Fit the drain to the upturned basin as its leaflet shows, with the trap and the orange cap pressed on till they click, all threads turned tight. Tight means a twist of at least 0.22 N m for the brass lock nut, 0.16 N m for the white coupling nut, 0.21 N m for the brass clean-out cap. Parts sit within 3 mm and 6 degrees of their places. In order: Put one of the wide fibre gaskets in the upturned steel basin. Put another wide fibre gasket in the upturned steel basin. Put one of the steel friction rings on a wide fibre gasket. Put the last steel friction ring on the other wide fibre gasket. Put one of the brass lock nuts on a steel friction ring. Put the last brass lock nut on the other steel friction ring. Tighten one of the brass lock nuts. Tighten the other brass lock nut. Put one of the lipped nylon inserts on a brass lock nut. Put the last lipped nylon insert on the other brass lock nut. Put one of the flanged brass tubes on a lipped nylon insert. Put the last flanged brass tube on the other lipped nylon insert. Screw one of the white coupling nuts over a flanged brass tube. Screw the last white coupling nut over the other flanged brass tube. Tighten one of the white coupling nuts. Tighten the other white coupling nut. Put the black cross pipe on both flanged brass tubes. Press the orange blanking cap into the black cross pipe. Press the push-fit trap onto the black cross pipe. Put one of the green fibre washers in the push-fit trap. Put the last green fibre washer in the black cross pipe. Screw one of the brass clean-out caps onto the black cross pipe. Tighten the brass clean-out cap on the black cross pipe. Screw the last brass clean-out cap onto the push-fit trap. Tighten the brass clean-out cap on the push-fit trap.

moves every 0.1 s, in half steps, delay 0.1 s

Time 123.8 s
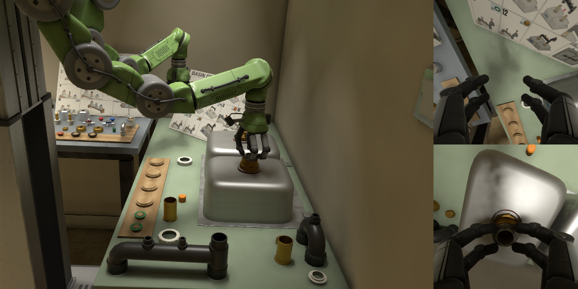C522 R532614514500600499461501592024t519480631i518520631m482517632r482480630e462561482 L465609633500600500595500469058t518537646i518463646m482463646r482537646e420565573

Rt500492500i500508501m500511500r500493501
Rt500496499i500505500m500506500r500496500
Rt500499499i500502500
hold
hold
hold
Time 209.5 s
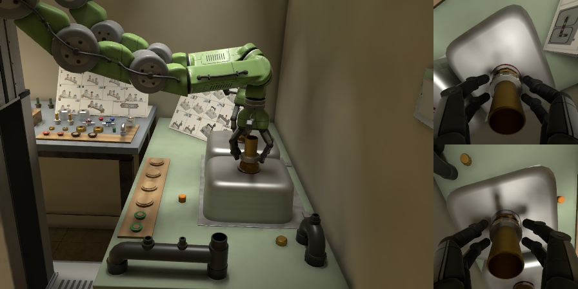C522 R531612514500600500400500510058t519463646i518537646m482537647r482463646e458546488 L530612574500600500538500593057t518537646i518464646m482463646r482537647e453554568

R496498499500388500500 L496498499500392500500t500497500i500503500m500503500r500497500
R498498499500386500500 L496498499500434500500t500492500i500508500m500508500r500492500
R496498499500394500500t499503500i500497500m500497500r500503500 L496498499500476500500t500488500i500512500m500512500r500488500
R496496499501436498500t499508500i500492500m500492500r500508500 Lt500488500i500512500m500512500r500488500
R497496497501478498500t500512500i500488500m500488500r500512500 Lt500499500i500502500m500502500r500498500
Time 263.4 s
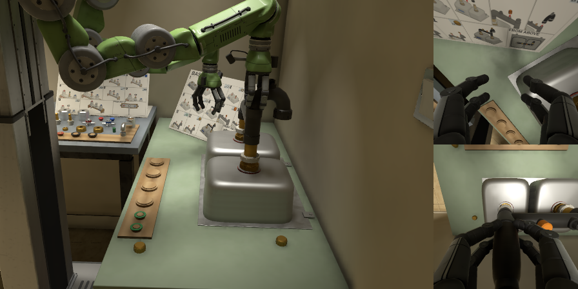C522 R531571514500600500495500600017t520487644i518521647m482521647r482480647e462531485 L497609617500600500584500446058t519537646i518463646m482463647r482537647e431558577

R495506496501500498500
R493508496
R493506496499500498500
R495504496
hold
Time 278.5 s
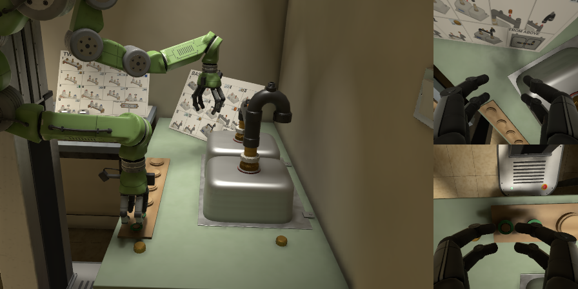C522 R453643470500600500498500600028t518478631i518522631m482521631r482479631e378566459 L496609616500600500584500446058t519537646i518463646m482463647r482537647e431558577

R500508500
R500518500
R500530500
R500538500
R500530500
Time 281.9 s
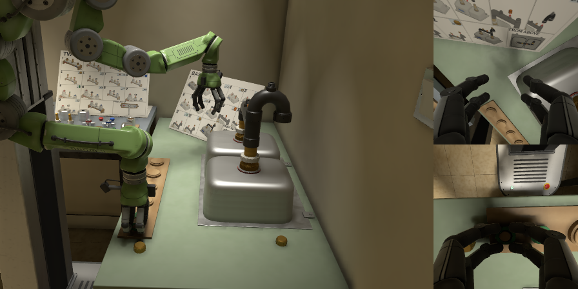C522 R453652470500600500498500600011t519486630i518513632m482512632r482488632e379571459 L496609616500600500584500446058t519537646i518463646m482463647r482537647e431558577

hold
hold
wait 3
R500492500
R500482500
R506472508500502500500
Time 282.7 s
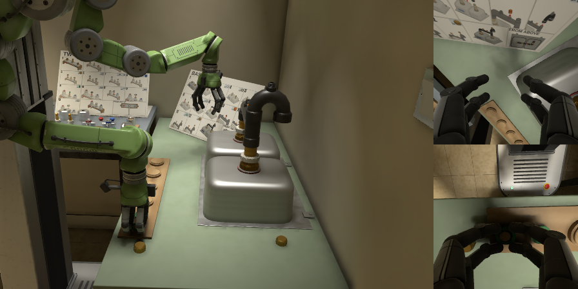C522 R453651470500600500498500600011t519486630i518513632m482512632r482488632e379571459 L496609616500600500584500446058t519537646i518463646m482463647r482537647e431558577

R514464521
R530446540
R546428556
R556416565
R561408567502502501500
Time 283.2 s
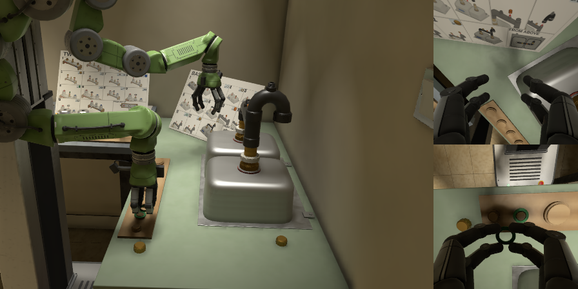C522 R460638478500600500499500600011t519486630i518513632m482512632r482488632e386571456 L496609616500600500584500446058t519537646i518463646m482463647r482537647e431558577

R564404565
R566404564
R567406560499502502500
R569404554
R572402551
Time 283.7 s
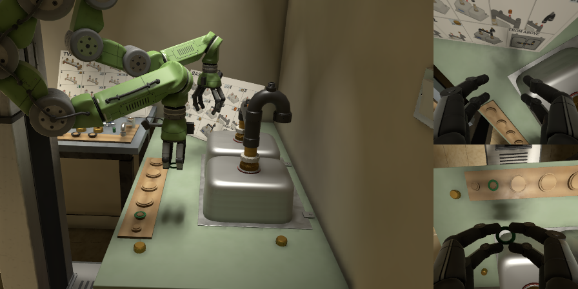C522 R478613496500600500500500600011t519486630i518513632m482512632r482488632e411567464 L496609616500600500584500446058t519537646i518463646m482463647r482537647e431558577

R576402546
R578404540502502499500
R579404535
R581404529
R585404524
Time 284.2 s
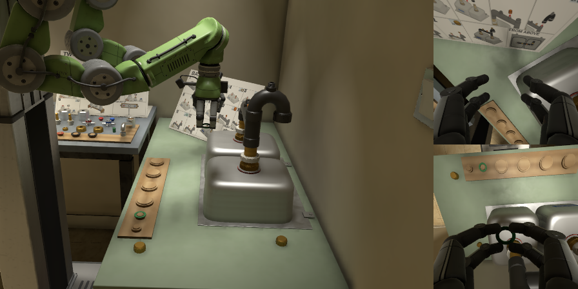C522 R500586508500600500502500600011t519486630i518513632m482512632r482488632e435550476 L496609617500600500584500446058t519537646i518463646m482463647r482537647e431558577

R588406520
R591408517501502498500
R595412512
R596420508e586412526 Le502502501
R587438503501502498500e580430520 Le502504501
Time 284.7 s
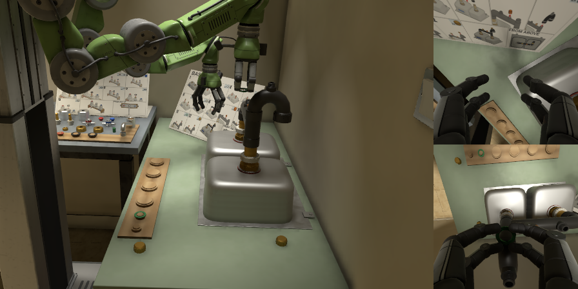C522 R525561514499600500502500600011t519486630i518513632m482512632r482488632e459526485 L496609617500600500584500446058t519537646i518463646m482463647r482537647e431558577

R573460501
R547494497
R522514496
R506518495
R499506498
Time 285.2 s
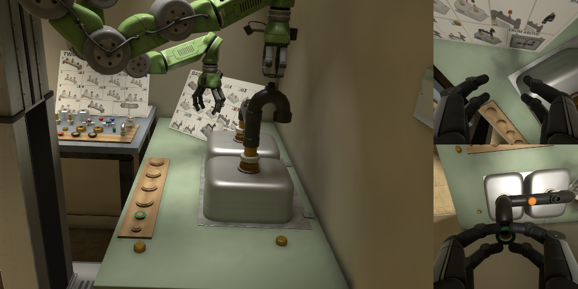C522 R542553515499600500503500600011t519486630i518513632m482512632r482488632e474515488 L497609617500600500584500446058t519537646i518463646m482463647r482537647e431559577

hold
hold
hold
hold
hold
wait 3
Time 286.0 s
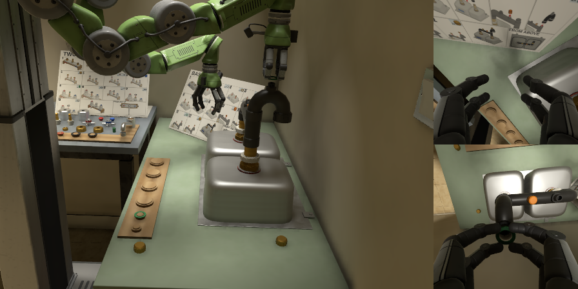C522 R542554515500600500503500600011t519486630i518513632m482512632r482488632e474516488 L496609617500600500584500446058t519537646i518463646m482463647r482537647e431559577

hold
R497498497
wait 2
R497504495 Le504510501
R496510493
R498514493
R497512495
R497514497
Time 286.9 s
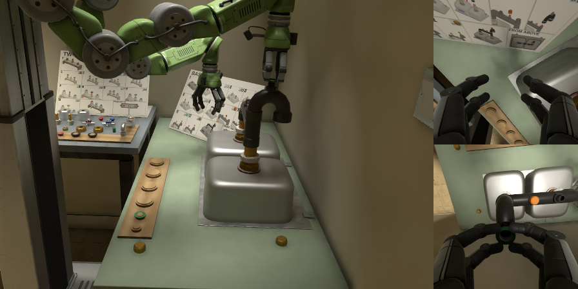C522 R542556514500600500503500600011t519486630i518513632m482512632r482488632e474518488 L497609617500600500584500446058t519537646i518463646m482463647r482537647e431560577

R496512499
R497514497
R499510498
R499504498
hold
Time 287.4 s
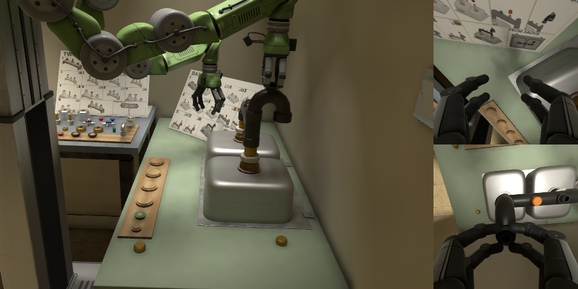C522 R542559514500600500503500600011t519486630i518513632m482512632r482488632e474522488 L496609617500600500584500446058t519537646i518463646m482463647r482537647e431560577

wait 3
Rt500501499i500495496m500497497r500505496
Rt500496500i500503498m500504498r500497498
R497500497t500493501i500508499m500509499r500492499
Rt500493501i500509499m500510500r500491499
Rt500496500r500492500
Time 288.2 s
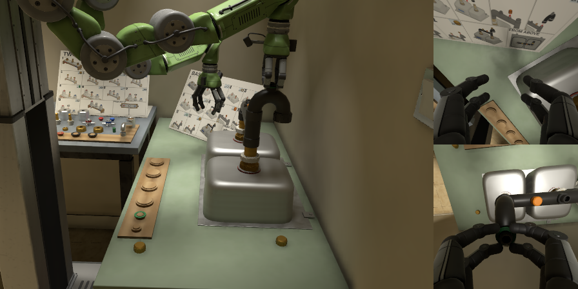C522 R542560514500600500503500600016t519483630i518515631m482514630r482486630e474522488 L497609617500600500584500446058t519537646i518463646m482463647r482537647e431560577

Ri500503500m500503500r500496500
hold
hold
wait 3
R497484497
R494472498
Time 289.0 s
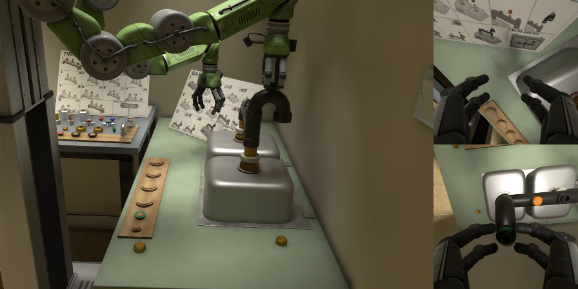C522 R542559514500600500503500600027t519479630i518521631m482521630r482479631e474522488 L496609617500600500584500446058t519537646i518463646m482463647r482537647e431560577

R480470498
R459482498
R430506496500498500500
R408532493
R402562485499498502500
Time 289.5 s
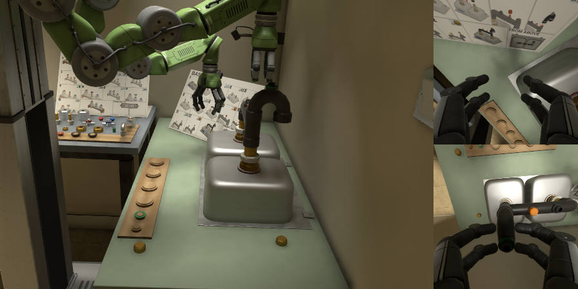C522 R531556514501600501503499600027t519479630i518521631m482521630r482479631e466520486 L497609617500600500584500446058t519537646i518463646m482463647r482537647e431560577

R407584476
R413596469
R416598466
R419600465499498502500
R419600465
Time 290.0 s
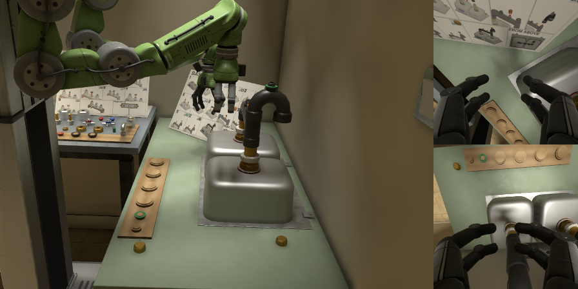C522 R507580508501600501502499600027t519479630i518521631m482521630r482479631e443542478 L496609617500600500584500446058t519537646i518463646m482463647r482537647e431560577

R416602466
R415600470e415564462
R417598471499498502500
R417596471
R416594466
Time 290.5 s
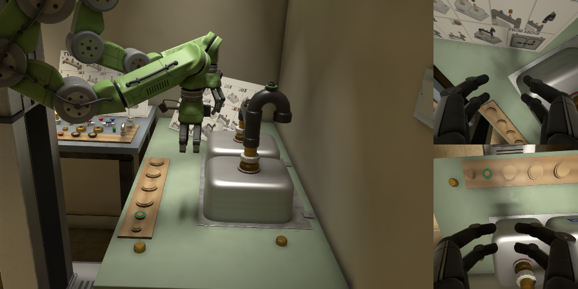C522 R485607500500600500500500600027t519479630i518521631m482521630r482479631e420562468 L496609617500600500584500446058t519537646i518463646m482463647r482537647e432560577

R417594462
R419592457500498500500
R418590454
R421584457
R429574464
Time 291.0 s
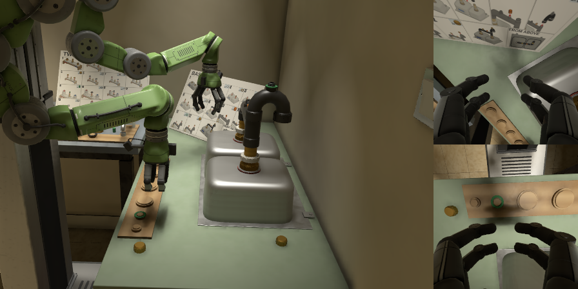C522 R462632489500600500499500600027t519479630i518521631m482521630r482479631e395572456 L496609616500600500584500446058t519537646i518463646m482463647r482537647e432560577

R447554476500498500500
R467532486
R483514493
R494504498
hold
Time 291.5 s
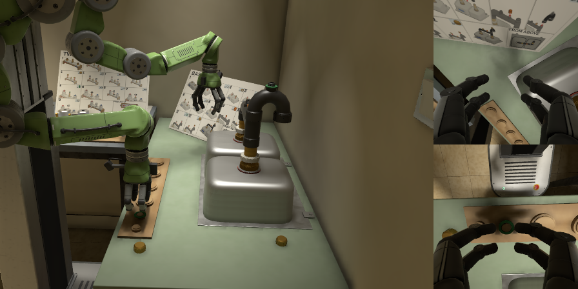C522 R452643485500600500498500600027t519479630i518521631m482521630r482479631e384572450 L496609616500600500584500446058t519537646i518463646m482463647r482537647e432560577

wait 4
R500500500
R502500501
hold
hold
hold
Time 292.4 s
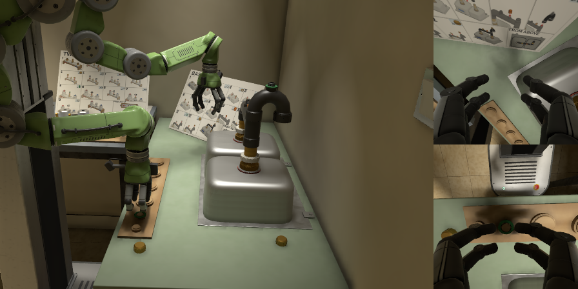C522 R453643485500600500498500600027t519479630i518521631m482521630r482479631e384572450 L496609616500600500584500446058t519537646i518463646m482463647r482537647e432560577

R500508500
R499520502
R499532502
R502538501
R500530500500500500500
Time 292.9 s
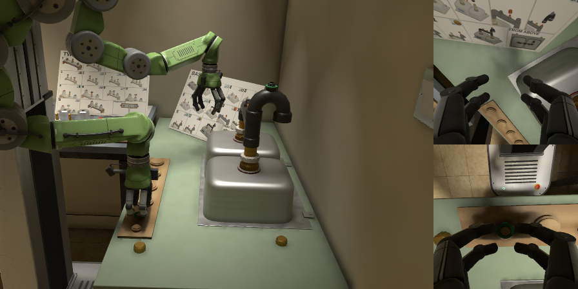C522 R453648485500600500498500600027t519479630i518521631m482521630r482479631e385573451 L496609616500600500584500446058t519537646i518463646m482463647r482537647e432560577

R498518499
hold
hold
Rt500504500i500497500m500497500r500503500
Rt500507500i500495500m500495500r500505500
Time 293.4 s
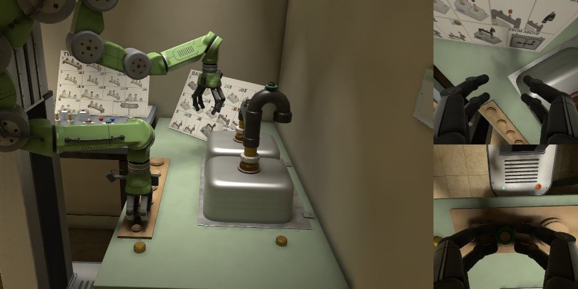C522 R453652485500600500498500600027t519479630i518521631m482521630r482479631e386574451 L496609616500600500584500446058t519537646i518463646m482463647r482537647e432560577

Rt500506500i500495500
Ri500495500m500495500r500505500
Rt500502500i500495500m500495500r500505500
Ri500495500m500495500r500505500
Rt500502500i500495500m500495500r500505500
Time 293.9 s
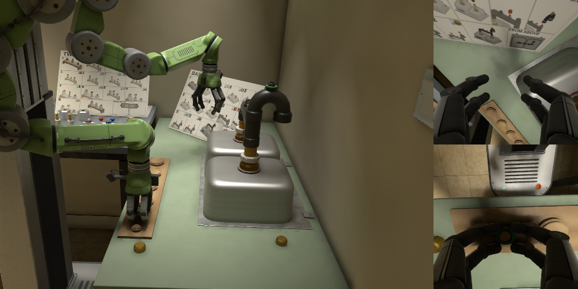C522 R453652485500600500498500600013t519486630i518514631m482514631r482486631e386574451 L496609616500600500584500446058t519537646i518463646m482463647r482537647e432560577

Rt500498500i500494500m500501500r500505500
R499502498m500501499r500506499
Ri500493499r500507499
Rt500502499i500497497m500496498r500503497
Rt500505499i500494496m500493498r500506496
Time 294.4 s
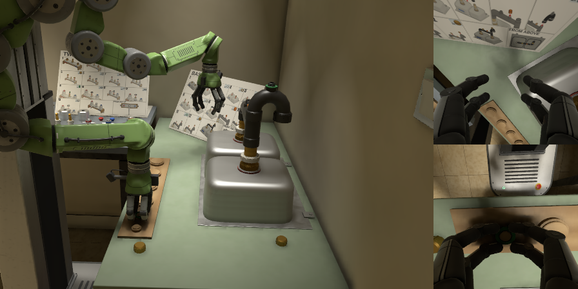C522 R453652485500600500498500600012t519484631i518512632m482514630r482487632e386574451 L496609616500600500584500446058t519537646i518463646m482463647r482537647e432560577

Rt500505498i500494495
Rm500494498
Rr500507496
hold
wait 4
R500490500e499508498 Le500498500
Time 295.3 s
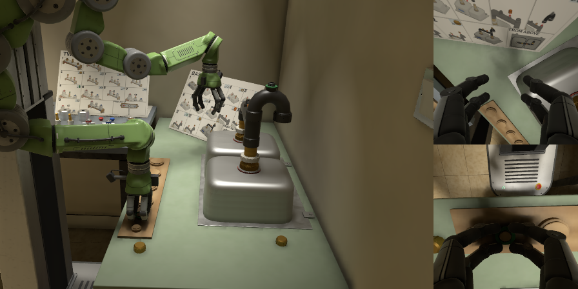C522 R453652485500600500498500600011t519485630i518512631m482513630r482487631e386574451 L496609616500600500584500446058t519537646i518463646m482463647r482537647e432560577

R501480502
R508474509
R519468518
R539452537500502500500
R557436553
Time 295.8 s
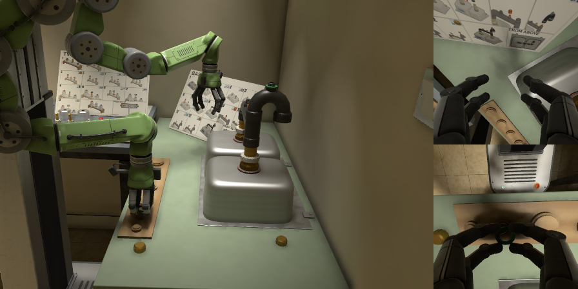C522 R455647487500600500498500600011t519485630i518512631m482513630r482487631e388575452 L496609616500600500584500446058t519537646i518463646m482463647r482537647e432560577

R568426565
R573420568
R575418571
R575418571
R575418569
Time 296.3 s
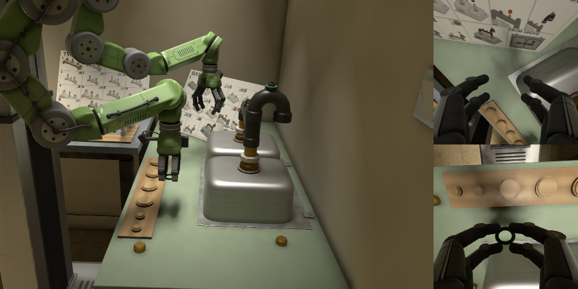C522 R474627504500600500499500600011t519485630i518512631m482513630r482487631e410575463 L497609616500600500584500446058t519537646i518463646m482463647r482537647e432560577

R573418568500502500500
R573418570
R573418568
R575416569
R575418571
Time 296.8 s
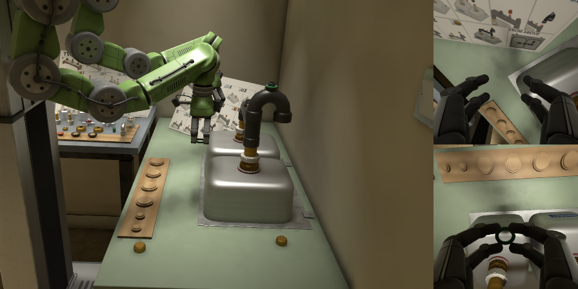C522 R495605523499600499500501600011t519486630i518512631m482513630r482487631e435563481 L496609617500600500584500446058t519537646i518463646m482463647r482537647e432560577

R575420571502502499500e581422564
R575420569e579418564
R577424569e577420563
R577434571e575418564
R570450565e568430558 Le502500501
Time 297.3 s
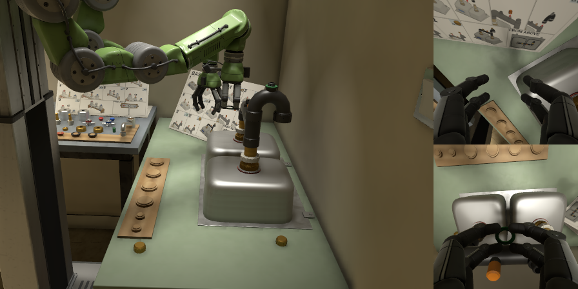C522 R517583543499600499501501600011t519486630i518512631m482513630r482487631e458541499 L496609617500600500584500446058t519537646i518463646m482463647r482537647e431560577

R557472553
R536498532
R517514513
R503518503
hold
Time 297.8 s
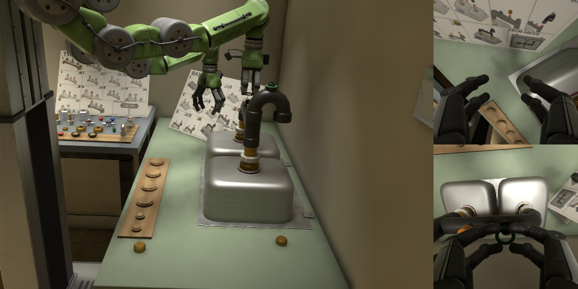C522 R531578555499600499501501600011t519486630i518512631m482513630r482487631e470529509 L497609617500600500584500446058t519537646i518463646m482463647r482537647e431560577

hold
R497500497
hold
hold
hold
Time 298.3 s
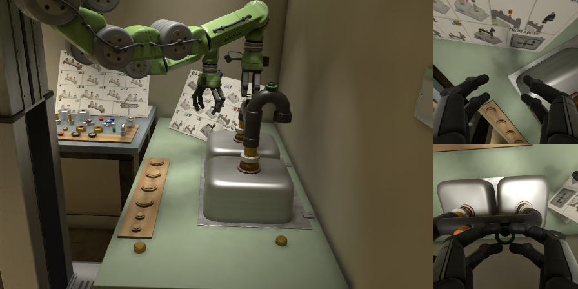C522 R531578556500600500501500600011t519486630i518512631m482513630r482487631e470530509 L496609617500600500584500446058t519537646i518463646m482463647r482537647e431559577

hold
hold
R497498495
hold
R497498497
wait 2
R497504497
R499510498
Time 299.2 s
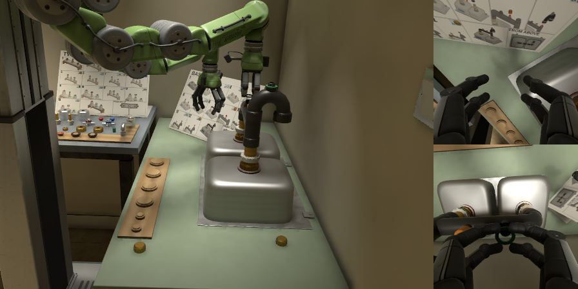C522 R531578555500600500501500600011t519486630i518512631m482513630r482487631e470530509 L496609617500600500584500446058t519537646i518463646m482463647r482537647e431559577

R499514498
R499512498
R497512497
R497514497
R497514497
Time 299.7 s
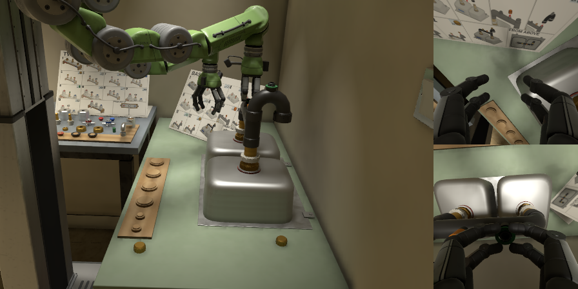C522 R531583555500600500501500600011t519486630i518512631m482513630r482487631e470532509 L496609617500600500584500446058t519537646i518463646m482463647r482537647e431559577

R497510497
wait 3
Rt500503499i500495497m500495498r500505497
Rt500499499i500500498m500500499r500500498
Rt500495500i500507499m500506500r500494499
Rt500493501i500509500m500508501r500492500
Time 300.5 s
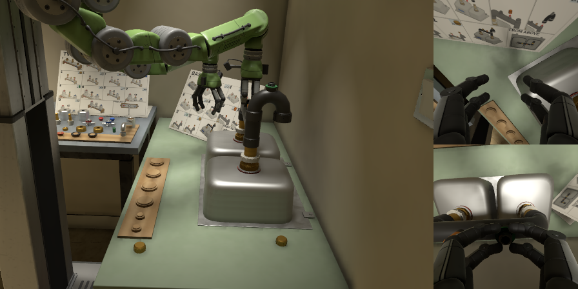C522 R531585555500600500501500600011t519485630i518512631m482513630r482487631e470534509 L496609617500600500584500446058t519537646i518463646m482463647r482537647e431559577

Rt500494501i500509500m500508501r500491500
Ri500505500r500495500
Rt500499500m500502500r500498500
hold
hold
hold
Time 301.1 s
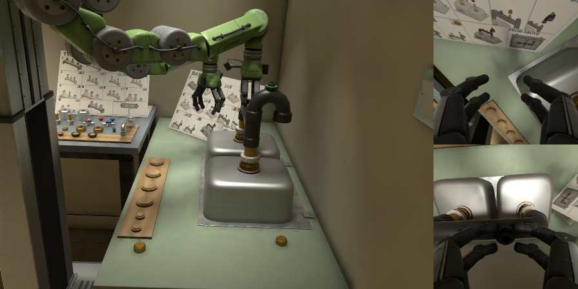C522 R531585555500600500501500600027t519478631i518521630m482521631r482478631e470534509 L496609617500600500584500446058t519537646i518463646m482463647r482537647e431559577

R499488498
R499474498
R497458497
R497448497
R497454497
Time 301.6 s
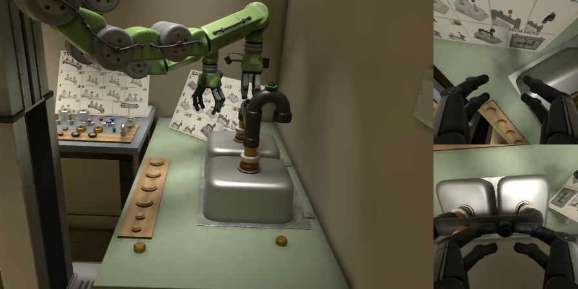C522 R531578555500600500501500600027t519478631i518521630m482521631r482478631e470531509 L496609617500600500584500446058t519537646i518463646m482463647r482537647e431559577

R497468497
R497482497
hold
hold
hold
Rt500499502i500502502m500502502r500499502
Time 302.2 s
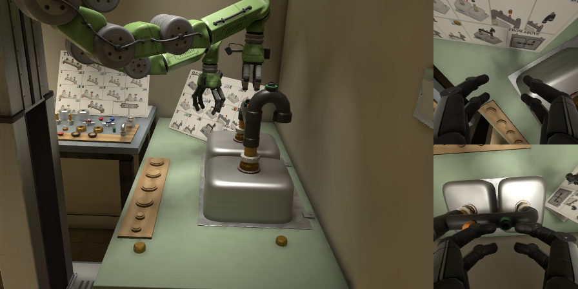C522 R531572555500600500501500600027t519478631i518522630m482521631r482478631e471526509 L497609617500600500584500446058t519537646i518463646m482463647r482537647e431559577

Rt500488511i500512511m500513511r500488511
Rt500474516i500532517m500532517r500468517
Rt500457514i500541515m500541514r500459514
Rt499460506i500536507m500537506r500464506
Rt499473499i500525499m500526499r500475499
Rt500488498i500513498
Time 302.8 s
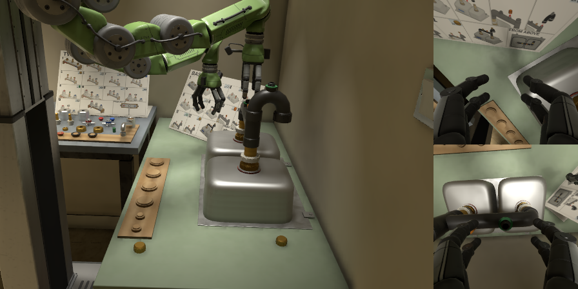C522 R531572555500600500501500600107t519438649i518561649m482560648r482439648e471526509 L496609617500600500584500446058t519537646i518463646m482463647r482537647e431559577

Rt500496499m500506499
hold
R495498496r500499500
R486494490
R474492475
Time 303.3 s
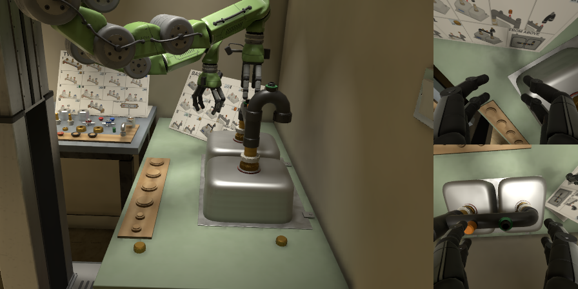C522 R531572555500600500501500600126t518426647i518574646m482574647r482427646e470526509 L496609617500600500584500446058t519537646i518463646m482463647r482537647e431559577

R456504453
R439522433t500504500i500496500m500496500r500504500e446544450
R431538418t500510500i500490500m500490500r500510500e432546435 Le504504501
R430548406t500512500i500488500m500488500r500512500e429548430 Le504510501
R437556399t500510500i500489500m500489500r500511500
